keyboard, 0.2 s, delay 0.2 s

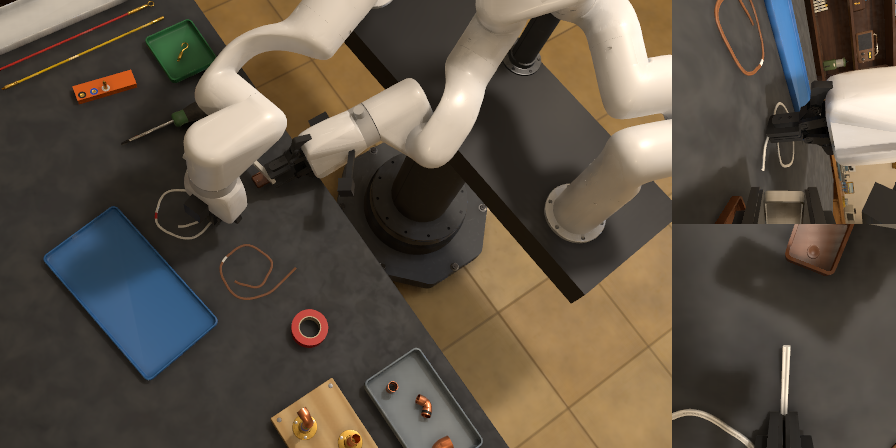R -50 1220 501, 1 100 2, 81 0 -59, 2. L 62 1191 574, -85 27 -45, -33 -94 4, 24. Camera 1247, 12 92 37, 99 -13 0

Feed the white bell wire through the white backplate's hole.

R> a4 r10 w5 e4 x2 L> x24
